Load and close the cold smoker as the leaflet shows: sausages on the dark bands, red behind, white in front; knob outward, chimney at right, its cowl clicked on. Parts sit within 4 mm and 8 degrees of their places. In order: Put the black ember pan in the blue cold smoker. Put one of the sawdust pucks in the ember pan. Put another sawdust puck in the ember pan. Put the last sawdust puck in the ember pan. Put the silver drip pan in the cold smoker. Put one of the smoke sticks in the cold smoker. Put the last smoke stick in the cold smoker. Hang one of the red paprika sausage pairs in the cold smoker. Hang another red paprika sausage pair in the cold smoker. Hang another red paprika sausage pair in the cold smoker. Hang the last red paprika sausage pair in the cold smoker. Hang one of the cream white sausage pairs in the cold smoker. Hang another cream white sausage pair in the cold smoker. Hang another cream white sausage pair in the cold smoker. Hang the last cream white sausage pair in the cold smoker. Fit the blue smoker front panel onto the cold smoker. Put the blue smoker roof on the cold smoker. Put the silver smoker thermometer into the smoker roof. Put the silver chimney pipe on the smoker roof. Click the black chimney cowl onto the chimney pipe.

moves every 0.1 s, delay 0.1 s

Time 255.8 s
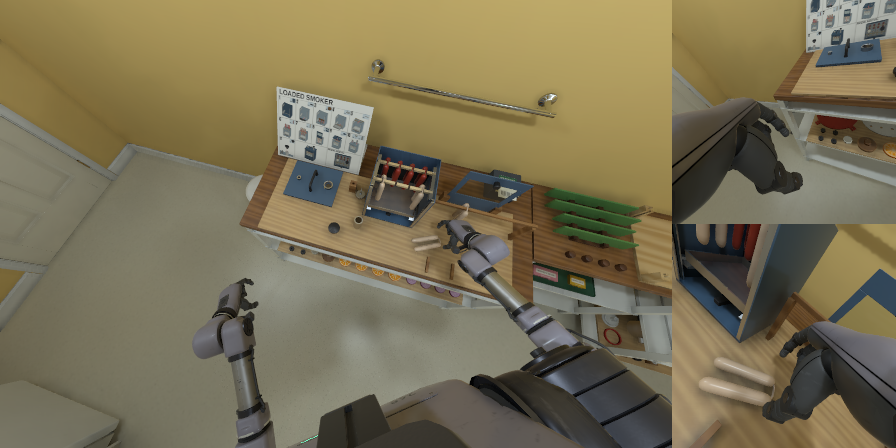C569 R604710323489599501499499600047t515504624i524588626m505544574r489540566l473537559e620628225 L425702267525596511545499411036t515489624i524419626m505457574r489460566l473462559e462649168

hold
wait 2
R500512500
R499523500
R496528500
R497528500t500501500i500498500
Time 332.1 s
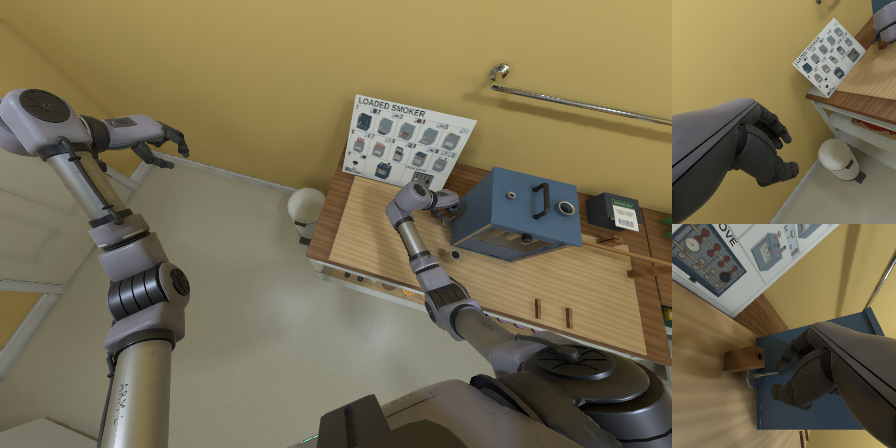C568 R602683335553576463575478563010t514528624i522564626m505544574r489540566l473538559e570646256 L401613341505600509438510422028t515475625i522431626m505432625r489459566l473462559e419602259

R511504504495500494500
hold
hold
hold
hold
hold
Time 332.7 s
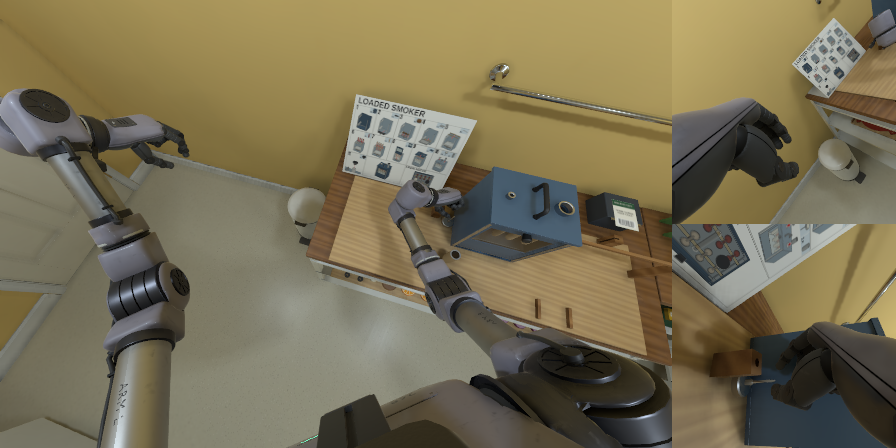C568 R605684335557572460574477564010t514528624i522564626m505544574r489540566l473538559e570645259 L401613341505600508438510422028t515475625i522431626m505432625r489459566l473462559e419602259

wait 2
R502507499
R505514498
R506517496
R506517496
R506517497
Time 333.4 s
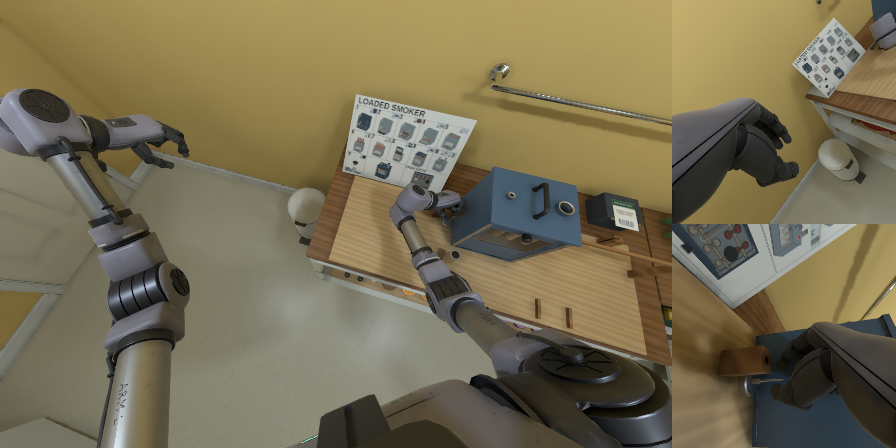C568 R607690334557572460574477564010t514528624i522564626m505544574r489540566l473538559e571645258 L401613341505600508438510422028t515475625i522431626m505432625r489459566l473462559e419602259

R506517497
R505515497
R504513496
R502508498
hold
